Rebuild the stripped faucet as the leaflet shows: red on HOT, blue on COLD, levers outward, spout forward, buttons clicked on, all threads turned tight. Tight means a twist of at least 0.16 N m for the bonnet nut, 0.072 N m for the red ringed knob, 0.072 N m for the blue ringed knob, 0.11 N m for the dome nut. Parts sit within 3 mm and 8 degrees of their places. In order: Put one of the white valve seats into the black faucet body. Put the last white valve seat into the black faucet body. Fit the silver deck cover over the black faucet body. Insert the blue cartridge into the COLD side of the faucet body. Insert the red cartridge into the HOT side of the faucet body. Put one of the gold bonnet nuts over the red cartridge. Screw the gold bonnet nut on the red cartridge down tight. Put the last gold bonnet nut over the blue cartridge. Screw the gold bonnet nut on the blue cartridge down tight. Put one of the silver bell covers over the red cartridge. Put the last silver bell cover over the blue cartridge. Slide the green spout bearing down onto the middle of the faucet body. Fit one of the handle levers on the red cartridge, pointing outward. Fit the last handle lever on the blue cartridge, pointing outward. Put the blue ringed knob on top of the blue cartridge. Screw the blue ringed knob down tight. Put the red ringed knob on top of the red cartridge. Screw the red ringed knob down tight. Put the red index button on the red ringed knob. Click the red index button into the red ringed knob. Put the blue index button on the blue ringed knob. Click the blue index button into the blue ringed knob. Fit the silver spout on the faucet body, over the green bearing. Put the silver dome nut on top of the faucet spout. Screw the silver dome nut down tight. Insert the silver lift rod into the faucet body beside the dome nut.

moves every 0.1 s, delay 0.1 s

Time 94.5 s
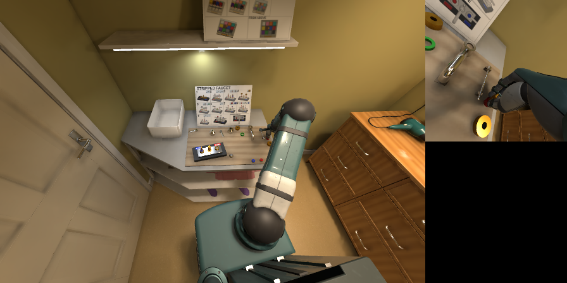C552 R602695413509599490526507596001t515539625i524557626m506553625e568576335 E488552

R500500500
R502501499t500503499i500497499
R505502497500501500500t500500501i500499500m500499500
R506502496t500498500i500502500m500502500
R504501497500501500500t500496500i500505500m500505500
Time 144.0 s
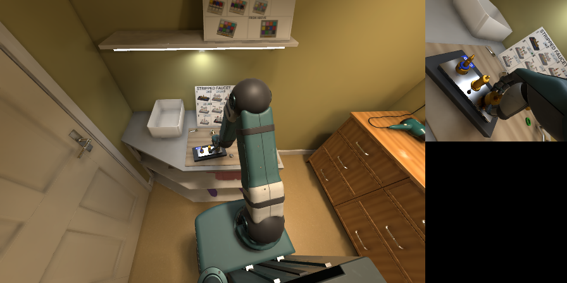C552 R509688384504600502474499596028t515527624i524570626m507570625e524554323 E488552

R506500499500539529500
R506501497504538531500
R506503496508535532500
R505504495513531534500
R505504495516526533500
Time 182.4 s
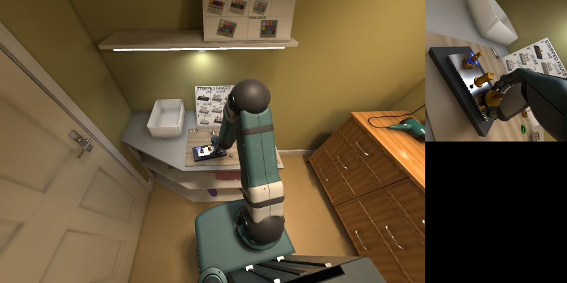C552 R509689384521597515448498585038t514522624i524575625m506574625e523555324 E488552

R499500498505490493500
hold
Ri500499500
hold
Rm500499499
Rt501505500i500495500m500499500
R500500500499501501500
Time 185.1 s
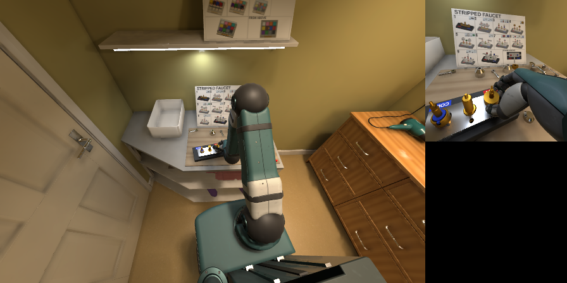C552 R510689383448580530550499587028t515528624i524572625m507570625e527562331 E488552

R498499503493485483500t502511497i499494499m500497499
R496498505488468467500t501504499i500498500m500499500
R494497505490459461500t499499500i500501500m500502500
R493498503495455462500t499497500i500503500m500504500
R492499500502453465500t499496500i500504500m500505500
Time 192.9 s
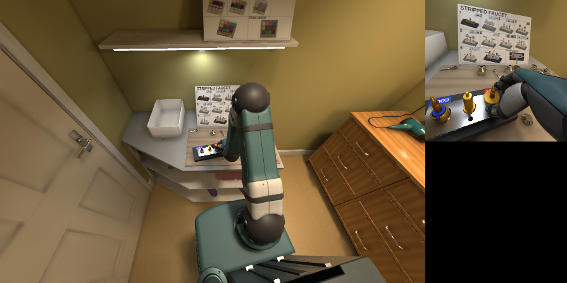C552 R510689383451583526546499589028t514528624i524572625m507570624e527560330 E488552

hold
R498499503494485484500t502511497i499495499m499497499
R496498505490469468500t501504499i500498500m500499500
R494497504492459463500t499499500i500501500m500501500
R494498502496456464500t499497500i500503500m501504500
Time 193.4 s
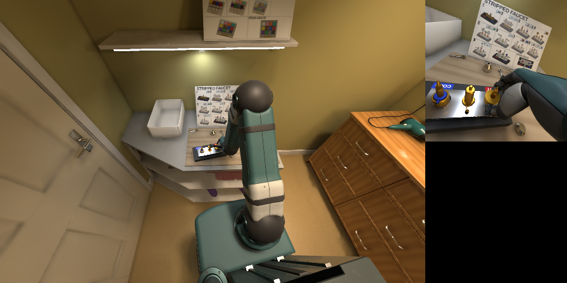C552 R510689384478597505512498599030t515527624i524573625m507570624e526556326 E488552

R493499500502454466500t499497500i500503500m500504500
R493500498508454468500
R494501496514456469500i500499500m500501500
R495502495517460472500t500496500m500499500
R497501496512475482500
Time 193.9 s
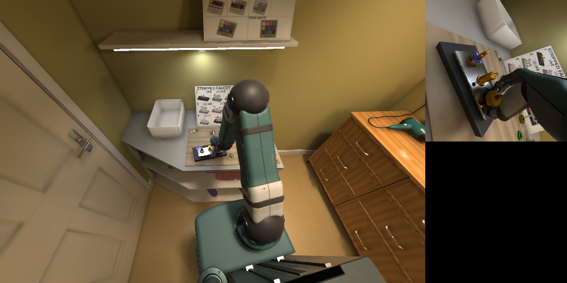C552 R509689384528593525436499577036t514524624i524575625m507574624e522555324 E488552

R499501498505490493500
hold
hold
R500501500499502501500t501504500i500495500m500501501
R500500500498503502500
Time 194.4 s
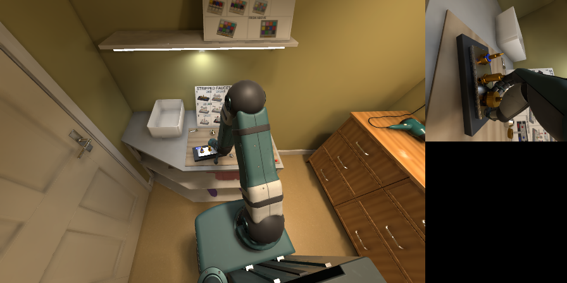C552 R509689384531590531429500571038t514521624i523574625m507574624e522556324 E488552

R501500500498503502500
R502500500498503502500t500503500i500501500
R502500501497505503500i500501500
R502500502495508506500t500503501
R503500503490520514500
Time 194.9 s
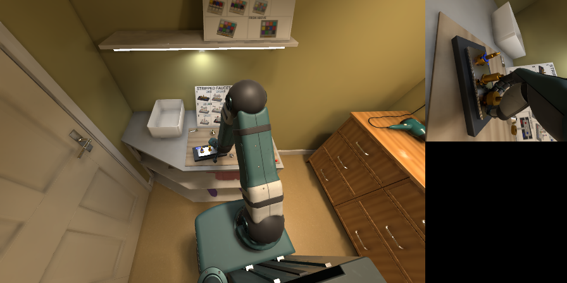C552 R509689384529592525435500576033t515526624i524573626m507575625e522555324 E488552

R504499504486533523500t500503500
R505499504488540527500t500505500
R506499502492542529500t500503499i500498499m499499499
R506500500496542530500t501508498i500495499m499496499
R505501499501541532500t502514496i499492499m499493499
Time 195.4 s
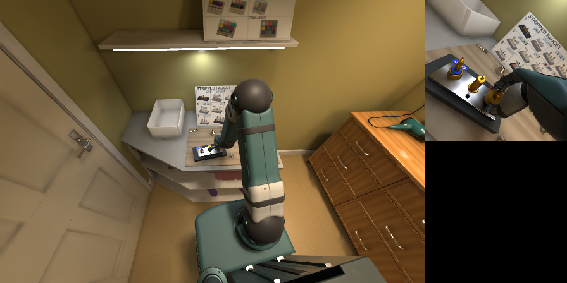C552 R510689384492600500492499600031t514528625i524574625m506574625e525555324 E488552

R505502498506539534500t503516495i499491498m500493498
R505503497510534533500
R505502498508521522500t504516495i499491498m500495499
R503501499503508509500m500496500
hold
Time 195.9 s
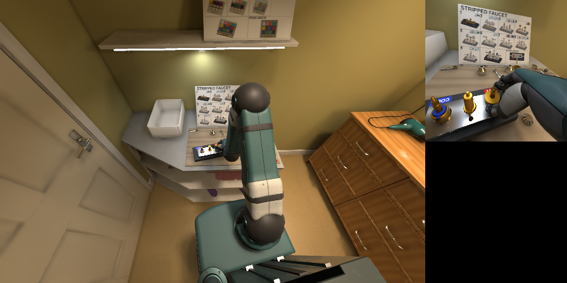C552 R510689383451583526546499589029t514528624i525572625m506571624e527560330 E488552

hold
hold
R499499503494485483500t502509498i499496499m500498500
R497498505489469468500t499500500i500501500m499500500
R496498504491459463500t499498500i500502500m500503500
R494498503497456464500t498496500i500504500m500505500
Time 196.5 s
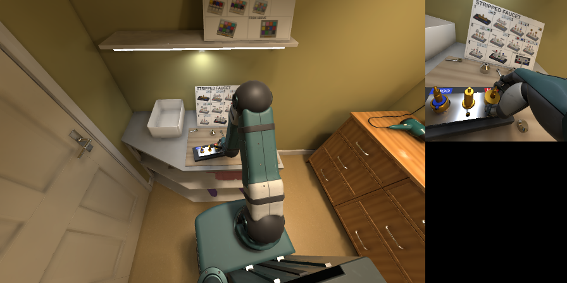C552 R510689384466593511527498596030t516527625i524573625m506570624e527557327 E488552

R493499500503454466500
R493499498508454468500t500495500m500501500
R494500496513456469500t500496500i500498500
R495502495517460472500t501496500m500499501
R497502496512475482500i499498500m500500501
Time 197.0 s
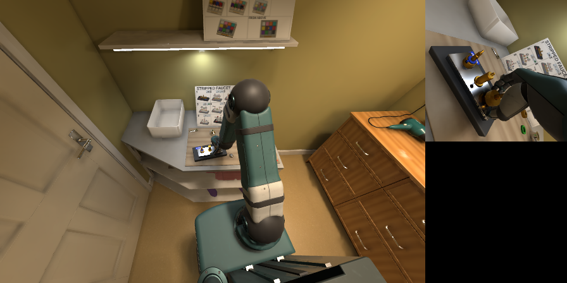C552 R510689384521597515448499585039t514522625i525576625m506574624e523555324 E488552

R499501498505490493500
hold
Rm500499500
hold
hold
R501500500499501501500t500506500i501496500
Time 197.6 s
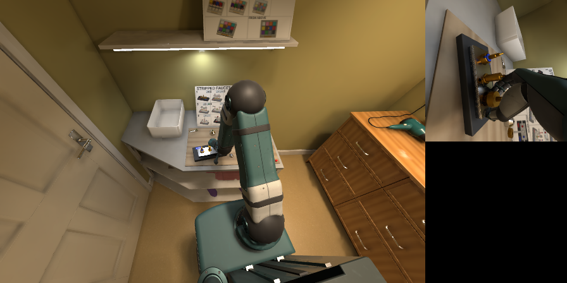C552 R509689384531590531430500571040t515519625i523574625m506574625e522556325 E488552

R501500500498502501500
R501500501498503502500i500496500
R501501500497503502500t500505500i500501500
R502501501497504503500t500504500
R502500501495508506500t500504500
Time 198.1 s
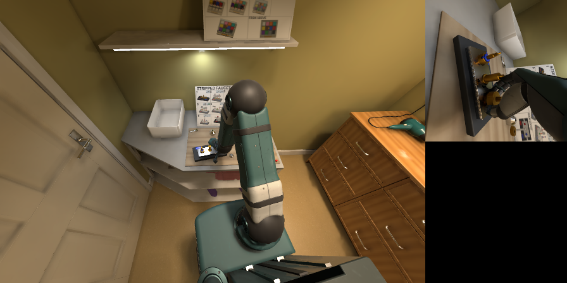C552 R509689384530591527433500574033t515526625i524573625m506575625e522555324 E488552

R503500503490521514500t500504500
R505499504487533523500t500503499i500498500m500497499
R505499504488540527500t501508497i499494499m500494498
R506499502492542529500t502514496i499491499m500492498
R506500501496542530500t502514496
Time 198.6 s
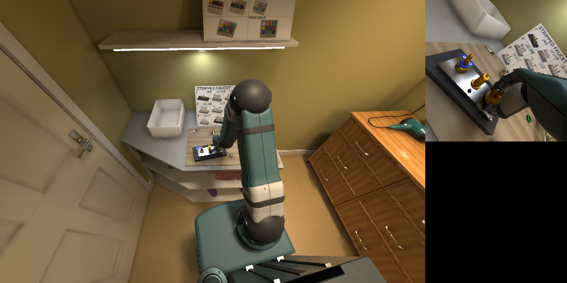C552 R510689384502600502477499597029t515529624i524573625m506573625e525555324 E488552

R506501499501541532500t502514496i499492499
R505502497507539534500t502515496i499492498
R506502497510534533500t503515496m500496499
R505501498507521522500
R502501500503508509500
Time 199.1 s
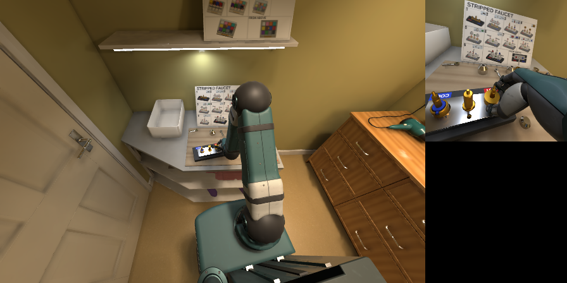C552 R510689383453585524544499590028t514529624i524572625m507570624e527559329 E488552

hold
hold
R498499503494485484500t503512497i499494499m500498500
R496498505490469468500t501504499i500498500m500499500
R495497505492459463500t499499500i500501500m500501500
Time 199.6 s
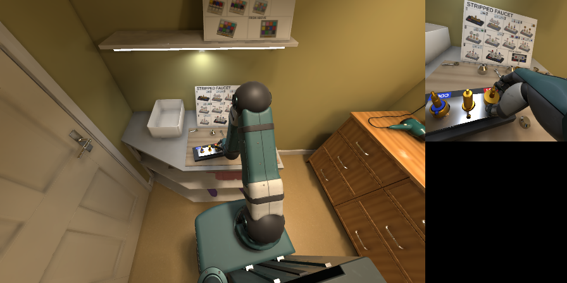C552 R510689384466593512527498596028t515528624i524573625m507570624e527557327 E488552

R494498503496456464500t499497500i500503500m500504500
R493499500502454466500t499495500i500504500m500505500
R493500498508454468500i500503500
R494501496514455469500m500499500
R495502495517459472500t500497500i500498500
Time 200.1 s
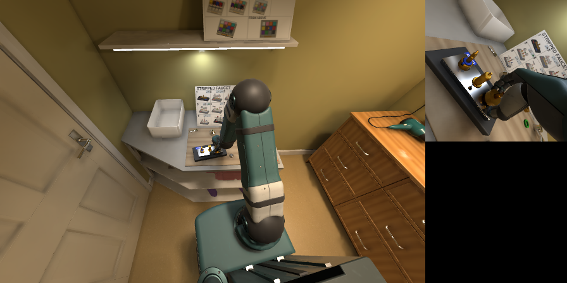C552 R510689384517598510455499589038t514523624i525577625m507575624e524555324 E488552

R497501496512475482500t500496500m500499501
Ri500497500m500499500
hold
R500501499500500500500i500498500m500498500
Ri500498500m500498500
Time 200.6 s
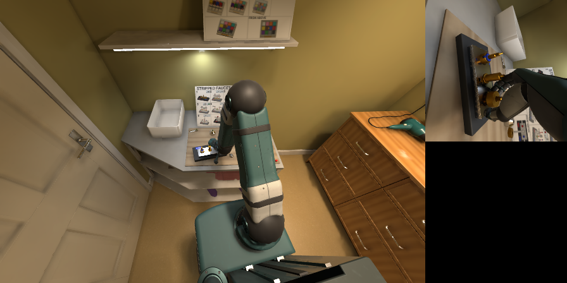C552 R509689384531590531430500571040t514519624i524575625m507574625e522556324 E488552

Ri500498500
R501501500t501505500i500494500m500500501
R502501500498501501500i500495500m500501500
R502501500498502501500t501505500i500498500
R502501500498503502500t501505500i500500499
R502501500497503502500
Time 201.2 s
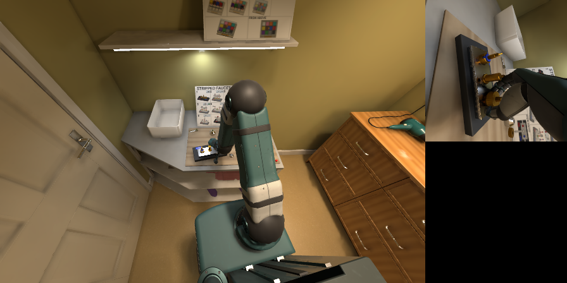C552 R509689384531590530430500572035t515524624i524573626m507575625e522556324 E488552

R502501501496505503500t500504500i500499500
R502500501495509506500t500504500i500501500
R503500503491520514500t500504500
R505500504487533522500t500500499i500499500
R505499504488540528500t501505498i499495499m500496499
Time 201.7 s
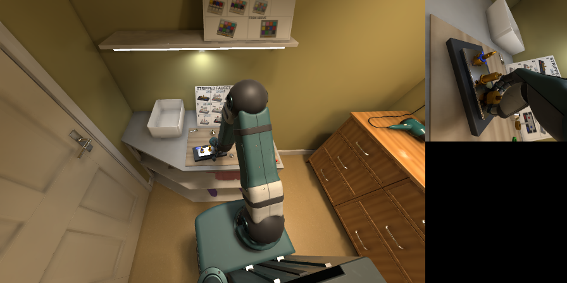C552 R510689384521597513449499586031t515529625i524575625m507575625e524555324 E488552

R506499502492542529500t501511497i499492499m500494499
R506500501496542530500t502515496i499491498m500493498
R506501499501541532500i499491499
R505502497507539534500
R505502497510535533500t503512497i499493499m500498500
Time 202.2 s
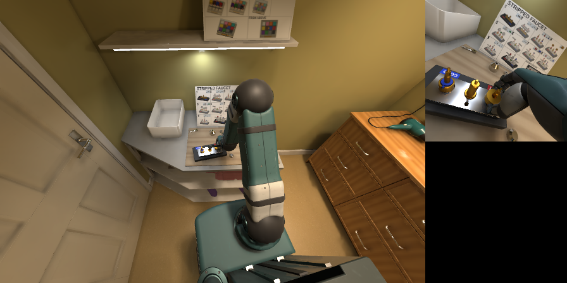C552 R510689384475597505515499599028t514529624i524573625m507572624e527556326 E488552

R505501498507521522500t503511497m500499500
R503501500503508508500t503513496m499498500
Rt504515496i498492498
hold
R501500501499498497500t503512497i499494499m500499500
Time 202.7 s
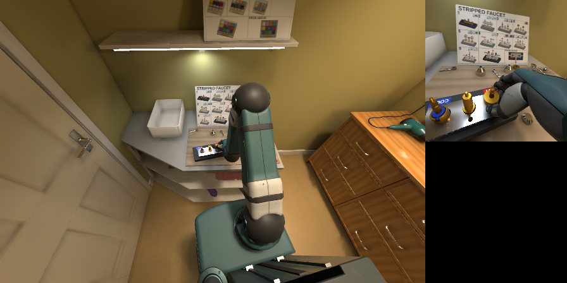C552 R510689384451583527547499588028t514528624i524573625m507571624e527560330 E488552

R498499503494485484500t501504499i500498500
R496498505490470470500t499499500i501501500m500501500
R495498504492460464500t499497500i500503500m500504500
R494498502496456464500t499496500i500504500m500505500
R493499500502455466500m500502500
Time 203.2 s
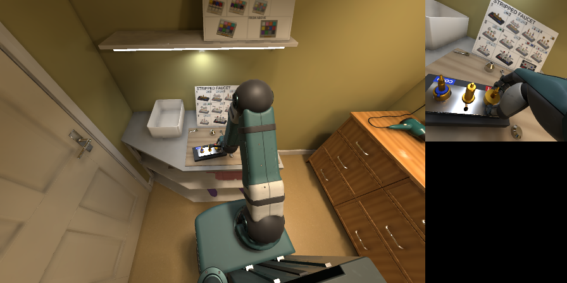C552 R510689384484599502503498600033t514526624i524575625m506573624e526555325 E488552

R493499498508455469500m500498500
R494501496514455469500t501496500i500498500m500498501
R496502495517460472500t501496500m500499501
R497502496512475482500
R499501497505490493500i500498500
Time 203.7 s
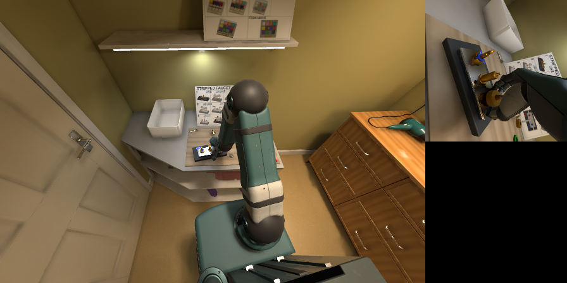C552 R510689384530591528433499574039t514521624i524576625m506574625e522556324 E488552

R500501499
hold
Rm500498500
hold
Rt501505500i500495500m500500501
R501501500498501501500m500501500
R502501500498503501500i500495500
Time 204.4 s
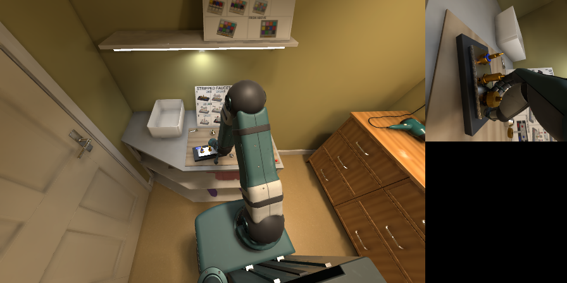C552 R509689384531590531430500571037t515522624i524573626m506574626e522556324 E488552

R502501500498503502500t500504500i500500499
R502501500497503502500
R502501500496505503500t500503500
R502500501495509506500t500503500i500501500
R503500503491521514500t500503500
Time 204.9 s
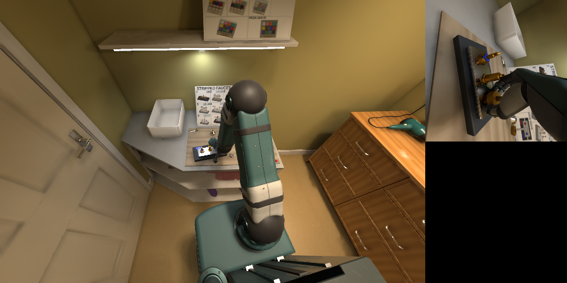C552 R509689383529592525435500576032t515528624i524574625m506575625e523555324 E488552

R504499504487533523500t500503500i500501501
R505499504488540528500t500502499i500499500m500498499
R506499502492542529500t501507498i500495500m500495499
R506500501496542530500t501513496i499492499m500493498
R505501499501541532500t502514496
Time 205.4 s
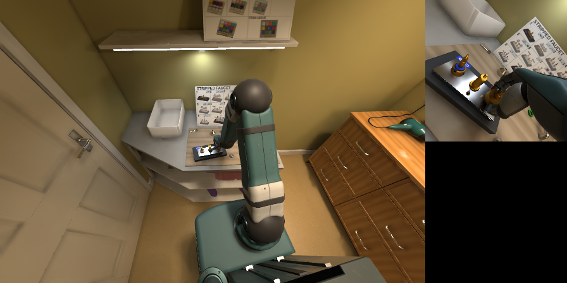C552 R510689384497600501485499599030t515529624i524575625m506574625e525555324 E488552

R505502497506539533500t503515496i499493499m500494499
R505502497510534533500t503510498i499495499m500498500
R504502498508521522500
R502501499503508509500t504512497m500498500
R502501500t504515496i499494499m499497500
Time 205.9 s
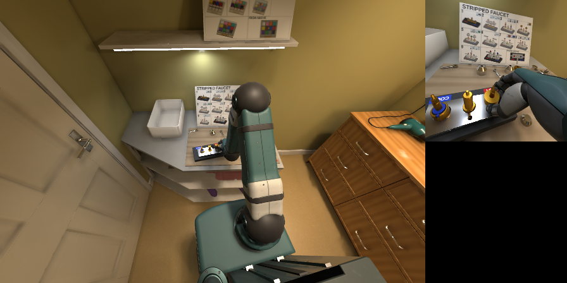C552 R510689383452584525545499589029t514529624i524574625m507571624e527560330 E488552

Rt504516495i499493498m499496499
R501501501
Ri499493499
R500501501500500500500m500498500
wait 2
R498500504494485484500t503512497i500495499m500499500
R496498505489469468500t501504499i500498500
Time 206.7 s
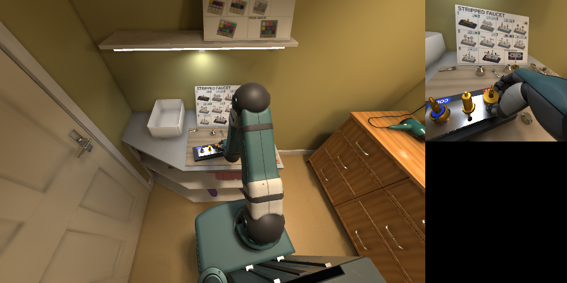C552 R511689383451583527547499588028t514529624i523573625m507570624e527560330 E488552

R494498505491459463500t499499500i500501500m500502500
R493498503496456464500t499496500i500503500m500504500
R492499500503454466500t499496500i500504500m500505500
R493499498508454468500t499497500m500503500
R494501496514456469500i499500500m500501500
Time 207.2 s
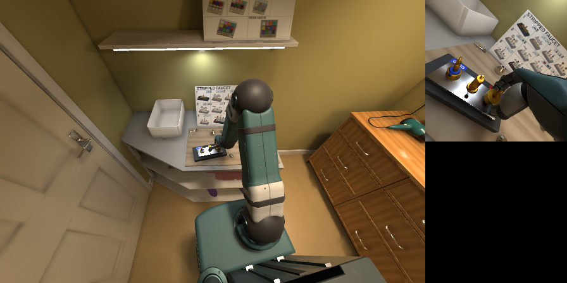C552 R510689384502600502478499598034t515526624i524577626m507573624e525555324 E488552

R495502495517460472500i500496500
R497502496512475482500t500496500m500499500
hold
Ri500498500
R501501499499500500500t500498500
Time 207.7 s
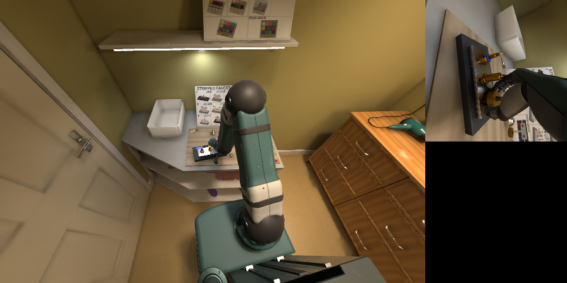C552 R509689384531590531430500571038t514522624i523575626m506575624e522556325 E488552

Ri501498500m500498500
hold
Rt501505500i501494500m500501501
R501502500499501501500m500502501
R501502500498502501500i500499500
R502502500497503502500t501504500
R502502500497504502500
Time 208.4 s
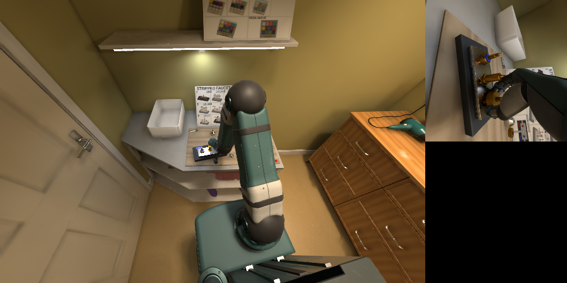C552 R509689384531590530431500572034t515526624i523573626m507576625e522556324 E488552

R502501500497505503500t500503500
R503501501495509506500t500503500
R504500503490521514500t500503500
R505500504486533523500t500499500
R506500504487541528500t500503499i500495499m500497499
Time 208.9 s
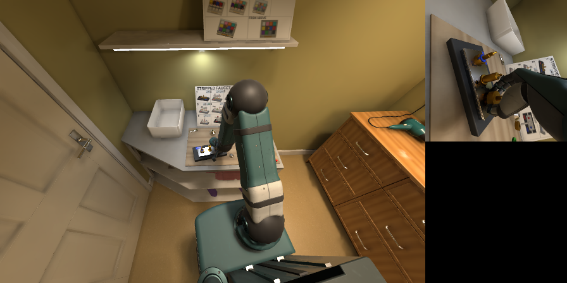C552 R509689384524595518443499582032t515529624i524574626m507577625e523555324 E488552

R507500502491543529500t501508498i499492499m500494499
R507500500497542530500t501511497i499492499m500494499
R507501499501541531500t502512497i499491498m500495499
R507502497506539534500t502513496i498490498
R506502497510535533500
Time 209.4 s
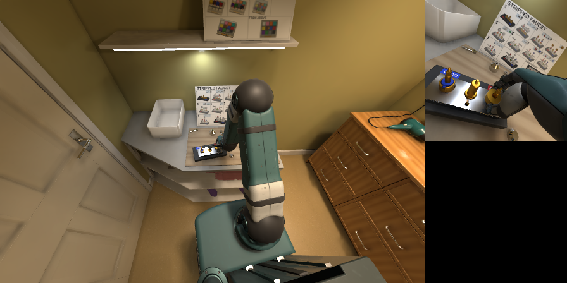C552 R510689384470595508522499597029t515529624i525573626m507572624e527557327 E488552

R505502497508521522500t502514496
R503501499503508508500m499498500
hold
R501501500500500500500
hold
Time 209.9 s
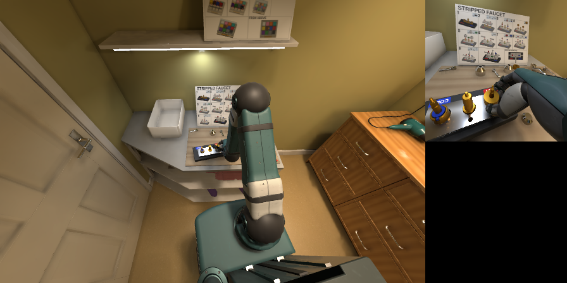C552 R511689384451583526547499588028t514529624i524572626m507571624e527560330 E488552

hold
R498500503494485484500t503511497i499494499m500499500
R496499505490469469500t501504499i500498500m500499500
R495498504492459463500t499499500i500501500m500502500
R494498502496455464500t498497500i500503500m500504500
R493499500502454466500t499496500i500503500m500505500
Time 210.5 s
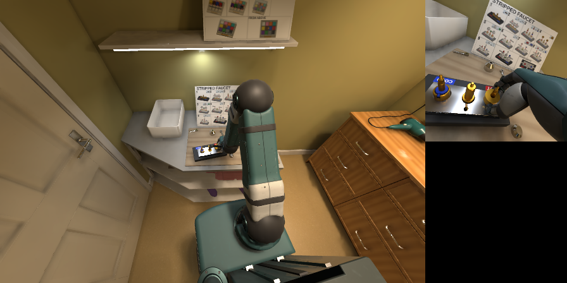C552 R511689384484599503504498600031t515528624i524575626m507572624e526555325 E488552

R493499498508454468500
R494501496514455469500
R495502495517460472500t500499500m500498500
R497502496512475482500t500498500i500499500m500497500
R498502498504490493500m500497500
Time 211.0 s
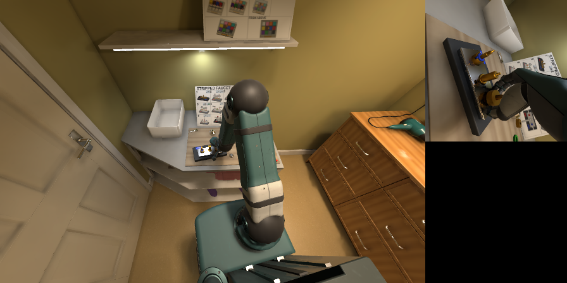C552 R510689384528593525436499577038t514524624i523577626m507576624e523555324 E488552

Rm500497500
Ri501499500
hold
Rm500497499
Rt501504500i501494499m500500501
R501502499499501501500i501494500m500501501
R502501499498503502500
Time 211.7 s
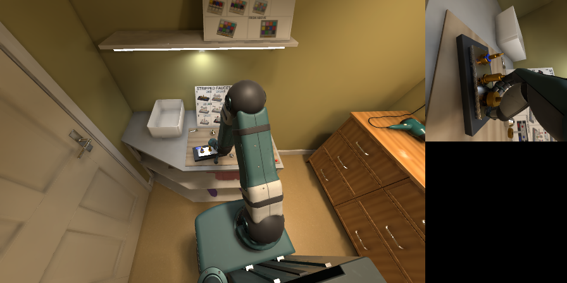C552 R509689384531590531430500571037t514523624i523575626m507574625e522556324 E488552

R502501500498503502500t500503500i501500500m500501500
R502502500497503502500t500503500
R502502500496505503500t500503500
R502501501495508505500i500495499m500497499
R503501503491517512500t501511497i499490498m500493498
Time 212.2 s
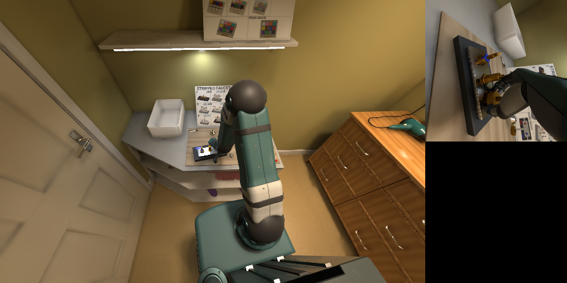C552 R509689383529592525434500575032t515528624i524574625m507576625e522555324 E488552

R504500504488527518500t502519493i499486497m499489497
R506499503489533522500t502520493m499489497
R506499502491535523500i498487497
R507500502494535524500
R507500501497533523500
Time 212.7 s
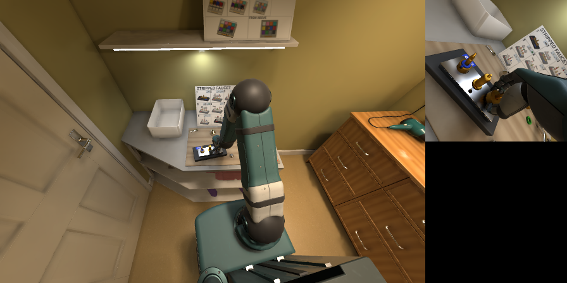C552 R510689384501600501479499598028t516530623i525572625m506573624e526555324 E488552

R506500500499521515500
R504500500499509506500
hold
hold
hold
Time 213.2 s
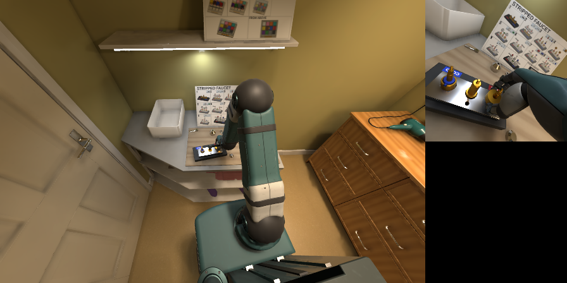C552 R510689384484599501504500600027t517530624i525572625m506572624e527555325 E488552

R500499500501485489500t500510497i498493499m500496499
R498499500503469478500t499500500i500499500m500501500
R497500499506462474500t499498500i500502500m500502500
R497501497509462474500t499496500i500503500m500504500
R496501496513463475500
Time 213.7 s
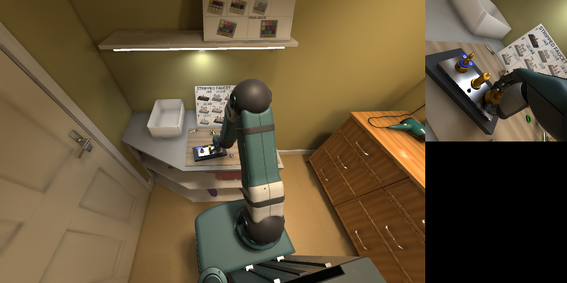C552 R510689384512599506462499593032t517528624i525575625m505574624e525555324 E488552

R496502495515466477500t500498500
R497502496511479485500m500498500
Rm500497500
R500502500500499499500m500497500
Ri501501500m500497500
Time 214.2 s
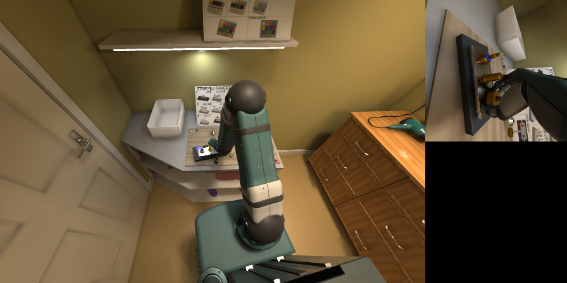C552 R509689384531590531430500571035t517526624i524576625m505574625e522556325 E488552

Ri502501500m500497499
Rm500497499
Rt498502500i500496500m501500500
R501502499499501501500t498502501i499500501m501501501
R501502499498502501500
R502501500497503502500t500503500i500501500
R502501501497504502500t500504500
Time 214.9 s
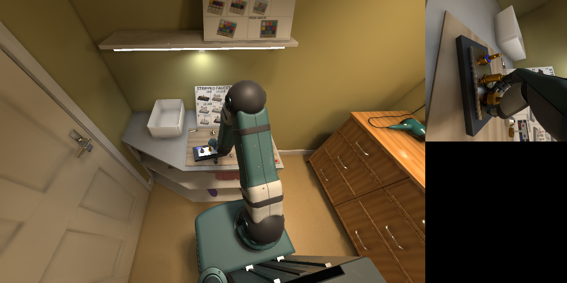C552 R509689383531591529431500573033t515528625i523576626m506575626e522555324 E488552

R502501501497505503500t500505500
R503501502495508506500t500502499i500498500m500498499
R504500504491520513500t501510496i499493499m500493498
R505500505487532521500t502518493i499489498m500488496
R505500504488538526500t502518494
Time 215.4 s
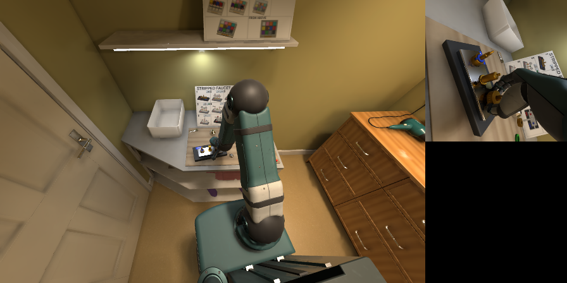C552 R510689383521597514448499585029t515531624i524574625m506575625e523555324 E488552

R506499502491539527500t502514496i499493499m500492498
R506500501496539528500t502516495i499492499m499491498
R507501500499537527500t501519494i498490498m499490498
R506500500500523517500t502520493
R504500500500509507500i498489498
